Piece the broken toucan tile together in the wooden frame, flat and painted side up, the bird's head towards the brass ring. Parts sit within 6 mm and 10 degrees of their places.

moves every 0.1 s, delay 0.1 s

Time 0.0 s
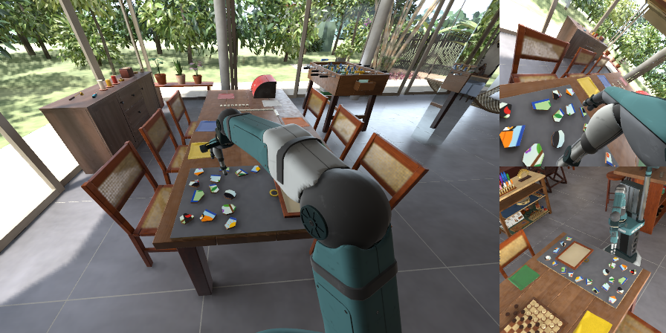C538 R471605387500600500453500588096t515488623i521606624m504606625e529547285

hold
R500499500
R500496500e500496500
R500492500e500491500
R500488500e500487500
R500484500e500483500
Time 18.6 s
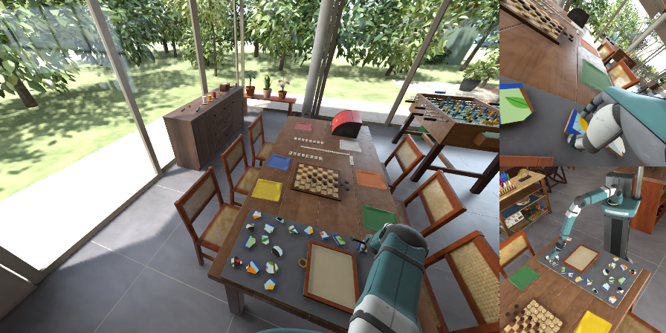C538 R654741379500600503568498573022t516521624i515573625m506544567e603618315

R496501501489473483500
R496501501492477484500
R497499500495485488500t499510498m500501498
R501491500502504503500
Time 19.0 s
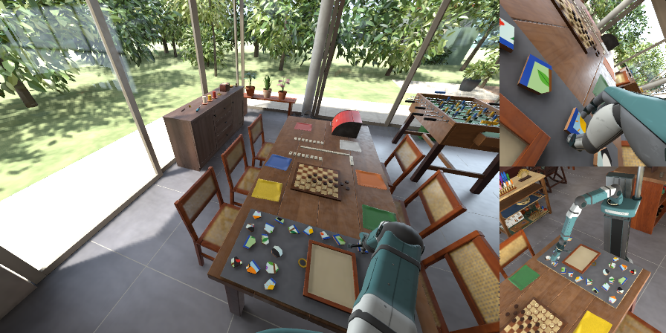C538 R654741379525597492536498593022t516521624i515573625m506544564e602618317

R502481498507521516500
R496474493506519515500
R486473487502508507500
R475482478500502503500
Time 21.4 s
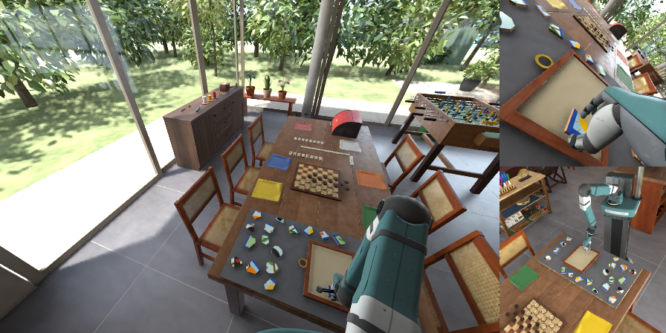C538 R593734324499599487548512587023t515521624i515573625m506545562e592592317

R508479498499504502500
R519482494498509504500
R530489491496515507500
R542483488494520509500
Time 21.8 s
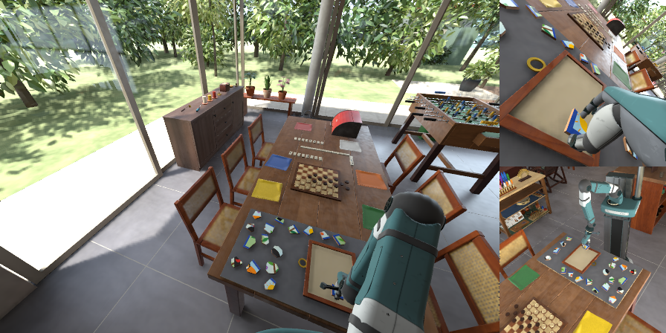C538 R597728323496599485553515584023t515521624i515573625m506545562e593584313

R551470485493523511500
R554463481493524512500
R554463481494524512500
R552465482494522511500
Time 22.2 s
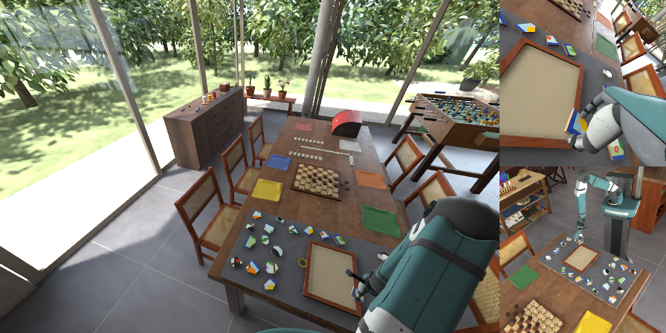C538 R615718317475595481573531561023t515521624i515573625m506545562e598572297

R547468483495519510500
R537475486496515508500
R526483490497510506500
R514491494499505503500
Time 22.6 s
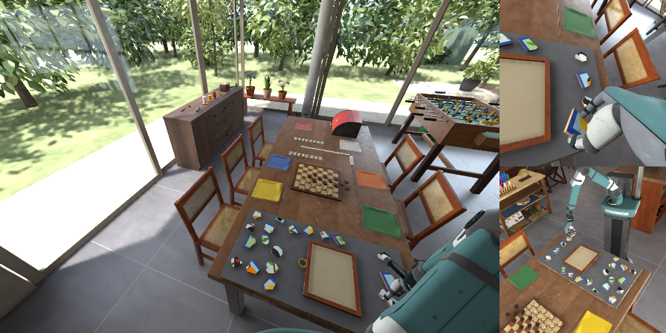C538 R633704311456589484581546536023t515521624i515573625m506545562e601566285

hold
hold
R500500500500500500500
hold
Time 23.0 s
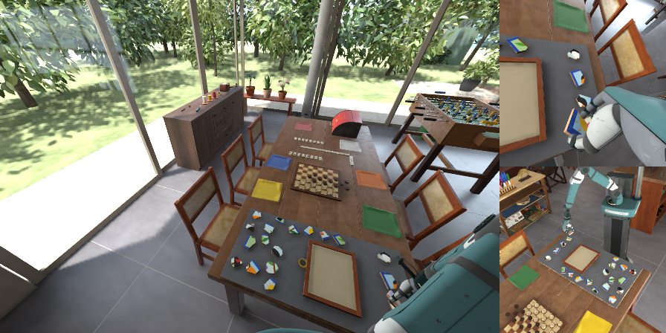C538 R636702310453587485581549531023t515521624i515573625m506545562e601565283

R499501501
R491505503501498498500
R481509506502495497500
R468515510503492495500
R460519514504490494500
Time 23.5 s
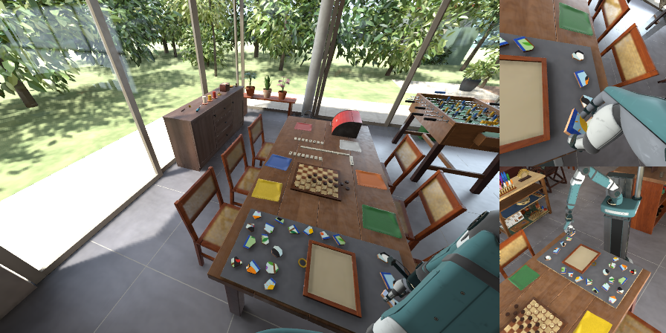C538 R631705311457589484581546536023t515521624i515573625m506545562e600565285

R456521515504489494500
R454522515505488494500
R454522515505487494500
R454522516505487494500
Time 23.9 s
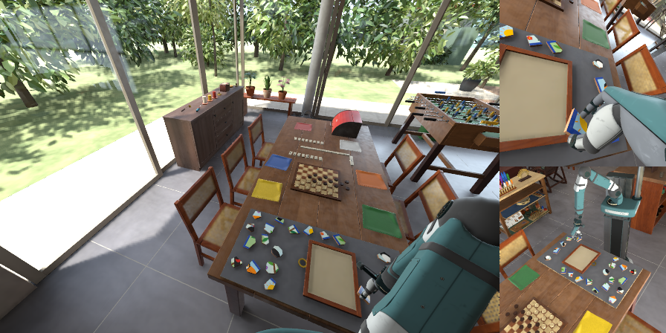C538 R613714317468593484577536552023t515521624i515573625m506545562e597568294

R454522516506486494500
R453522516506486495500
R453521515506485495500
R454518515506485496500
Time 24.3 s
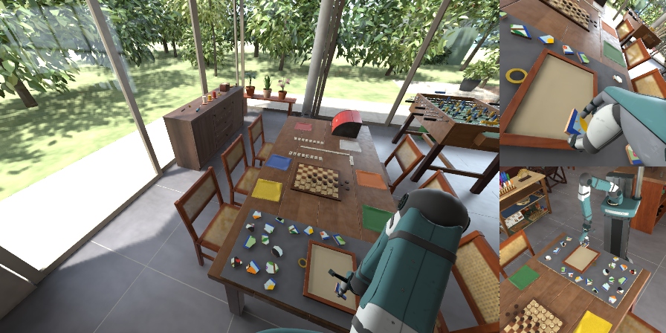C538 R595724323479597486567525570023t515521624i515573625m506545562e592576307

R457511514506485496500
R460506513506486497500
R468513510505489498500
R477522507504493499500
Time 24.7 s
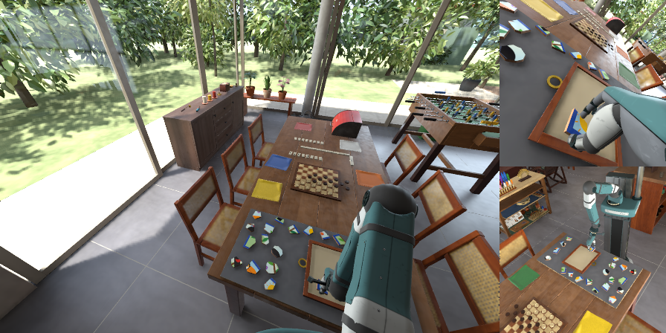C538 R579728328487599491551515584023t515521624i515573625m506545562e582585319

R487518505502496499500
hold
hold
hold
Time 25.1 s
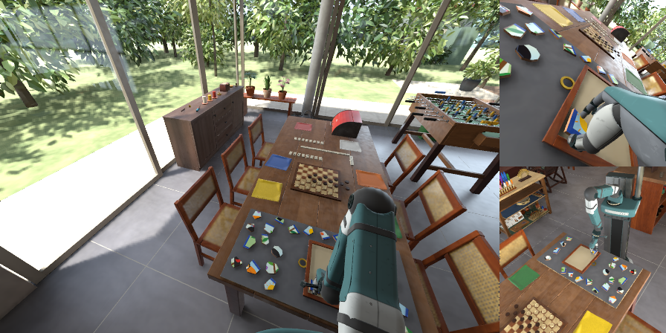C538 R574734330489599492547512587023t515521624i515573625m506545562e578593325

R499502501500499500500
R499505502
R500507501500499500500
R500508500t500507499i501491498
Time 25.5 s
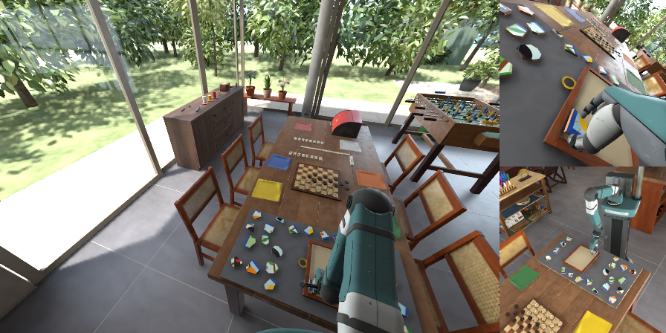C538 R574736330489599492546512588023t515521624i515573625m506545562e577594326

R500507500t500502500i500497500
R500505500t500499500i500501500
Rt500497500i500504500
Rt500496500i500505500
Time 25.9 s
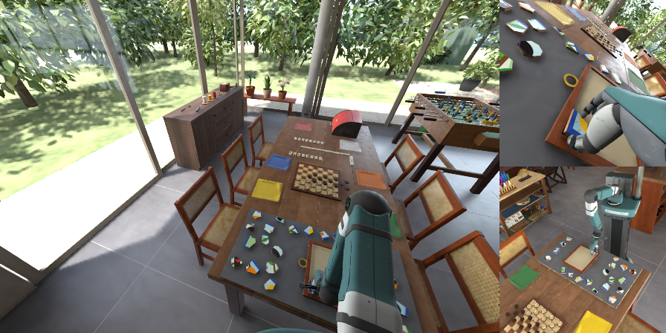C538 R574738330489599492546512588025t515519624i515574625m506545562e578597327

R501499500
R502499499m500499505
R508498494498504501500m500499506
R514498489496507503500t501499500m500500506
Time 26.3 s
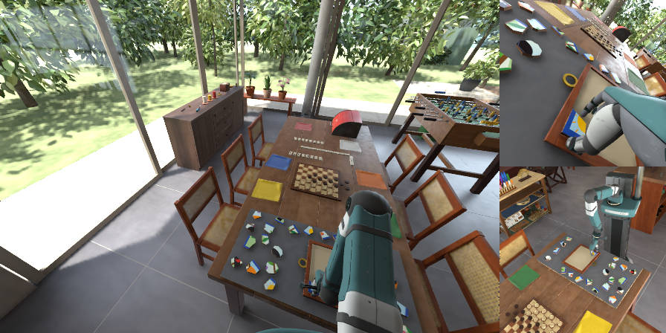C538 R574738330489599492547512588030t515516624i514578625m506544565e578597327

R512498491495506503500m500500506
R505499496495503503500m500500505
R499499498i501500500m500500504
R496500498498499501500m500500502
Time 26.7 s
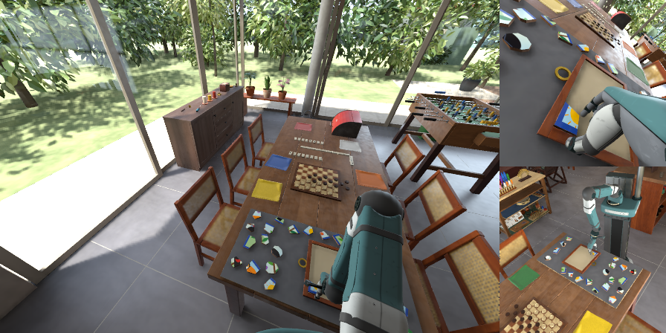C538 R578737327484598486552520583031t515516624i515578625m506544573e582594324

R496500497
R497500498500499500500
R497500499
Ri500499500
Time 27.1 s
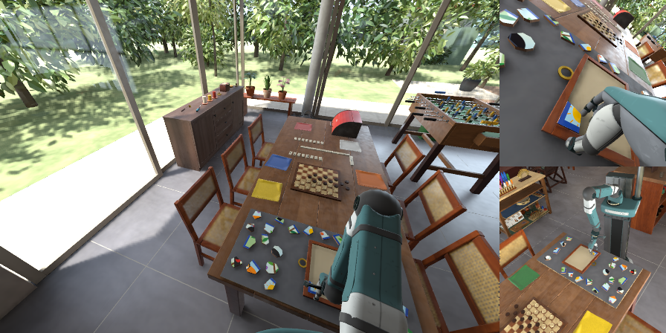C538 R576737326484598485551521583031t515516624i515580625m506544574e581594324

hold
Ri500498500
R500499500i500497500
R501491500
R502483501
R500483502500498499500
